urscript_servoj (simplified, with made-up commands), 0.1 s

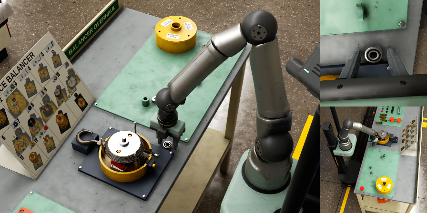R joints -131 -22 -116 134 -31 41 130, 387 42 945, 0 0 -100, -100 5 0, 48. Torso joints 525. Camera -28 951 2236, 29 -60 -74, -91 -42 -1
servoj([-2.2823, -0.3875, -2.0332, 2.3322, -0.5498, 0.7076, 2.2699])
rq_move(143)
set_torso([0.525])

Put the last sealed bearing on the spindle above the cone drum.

servoj([-2.2957, -0.3950, -2.0477, 2.3370, -0.5658, 0.6967, 2.2831])
